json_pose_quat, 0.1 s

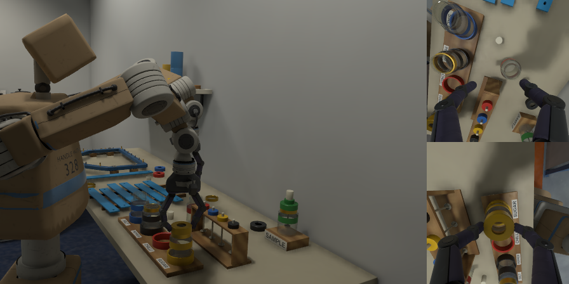R 384 -63 113, 0 0 -100, -98 -21 0, 47, tips 0 -31 145, 0 33 146. L 418 205 162, 0 0 -100, 71 71 0, 78, tips 0 48 146, 0 -47 146. Base. Camera 324 -1067 527, 13 97 -18, 99 -13 4
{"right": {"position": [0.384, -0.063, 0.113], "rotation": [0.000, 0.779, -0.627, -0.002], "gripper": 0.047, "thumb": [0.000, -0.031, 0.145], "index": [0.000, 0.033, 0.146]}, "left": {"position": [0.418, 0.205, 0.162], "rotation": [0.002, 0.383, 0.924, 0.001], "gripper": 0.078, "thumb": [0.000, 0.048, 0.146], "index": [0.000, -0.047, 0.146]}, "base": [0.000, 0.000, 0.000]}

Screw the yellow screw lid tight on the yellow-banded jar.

{"right": {"position": [0.384, -0.063, 0.103], "rotation": [0.000, 0.600, -0.800, -0.002], "gripper": 0.032, "thumb": [0.000, 0.012, 0.124], "index": [0.000, -0.028, 0.107]}, "left": {"rotation": [0.001, 0.383, 0.924, 0.001], "gripper": 0.079}}
